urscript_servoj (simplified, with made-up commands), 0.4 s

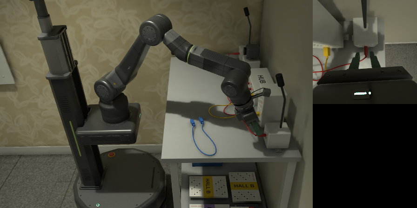R joints 26 49 52 13 57 -34, 694 -338 68, 42 1 -91, 4 -100 1, 31. Torso joints 309. Base. Camera 451 -1299 843, -11 83 -55, 99 7 -9
servoj([0.4616, 0.8593, 0.9144, 0.2332, 0.9876, -0.5957])
rq_move(184)
set_torso([0.309])
set_base([0.000, 0.000, 0.0000])

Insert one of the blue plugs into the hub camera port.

servoj([0.4910, 0.7201, 1.0923, 0.3463, 1.0186, -1.1134])
rq_move(203)
set_base([0.000, 0.000, -0.0002])
